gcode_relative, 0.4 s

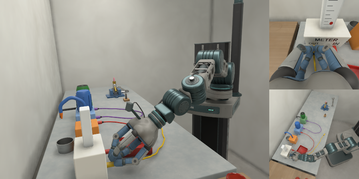R 836 -19 62, 65 -50 -57, -75 -31 -59, 4, tips 0 -8 158, 10 0 158, 0 15 157, -18 0 158. Base. Camera 1235 367 391, -78 -58 -21, -58 81 -6

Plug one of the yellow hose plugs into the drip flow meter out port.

G91 G1 X0.1 Y-2.4 Z-0.1 A0.0 B0.0 C0.0 S0.0
M100 (thumb) 0.0 -2.5 0.5
M100 (index) 4.1 0.0 1.1
M100 (middle) 0.0 2.6 0.9
M100 (ring) -2.8 0.0 0.8
M100 (base) -0.2 0.0 0.2
